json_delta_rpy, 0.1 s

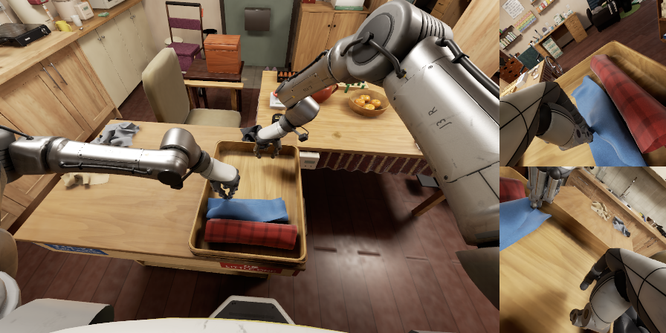R 665 -22 52, -1 -1 -100, -3 100 -1, 21, tips 14 25 134, 16 77 135, 7 46 80, -11 43 71. L 468 101 71, -1 0 -100, -6 100 0, 0, tips 17 -42 135, 18 -57 136, 7 -48 68, -11 -46 60. Base. Camera 133 7 637, 63 4 -78, 7 -100 0

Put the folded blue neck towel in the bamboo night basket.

{"left": {"position": {"x": -1.5, "y": -0.2, "z": 2.2}}}
